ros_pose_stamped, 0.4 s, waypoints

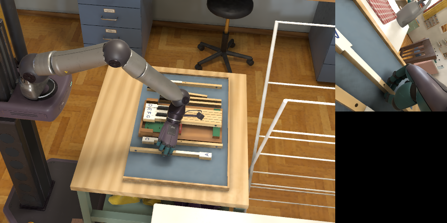R 576 -68 27, -28 -1 -96, 3 -100 1, 9, tips 15 33 124, 24 57 125, 6 57 125, -10 40 65, -21 39 59. Base. Camera 685 -1218 1456, -6 69 -72, 99 11 2
pose: {position: {x: 0.5761, y: -0.0680, z: 0.0267}, orientation: {x: 0.990, y: 0.013, z: -0.144, w: 0.004}}
gripper: {position: 0.0086}
thumb: {thumb_x: 0.0153, thumb_y: 0.0335, thumb_z: 0.1238}
index: {index_x: 0.0237, index_y: 0.0571, index_z: 0.1253}
middle: {middle_x: 0.0060, middle_y: 0.0570, middle_z: 0.1249}
ring: {ring_x: -0.0100, ring_y: 0.0401, ring_z: 0.0653}
little: {little_x: -0.0210, little_y: 0.0392, little_z: 0.0585}
base: {forward: 0.0000, left: 0.0000, turn_left: 0.000}

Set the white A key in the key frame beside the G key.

pose: {position: {x: 0.5757, y: -0.0677, z: 0.0368}, orientation: {x: 0.990, y: 0.013, z: -0.144, w: 0.005}}
gripper: {position: 0.0000}
thumb: {thumb_x: 0.0173, thumb_y: 0.0505, thumb_z: 0.1178}
index: {index_x: 0.0217, index_y: 0.0491, index_z: 0.1223}
middle: {middle_x: 0.0055, middle_y: 0.0492, middle_z: 0.1214}
ring: {ring_x: -0.0099, ring_y: 0.0400, ring_z: 0.0609}
little: {little_x: -0.0199, little_y: 0.0389, little_z: 0.0543}
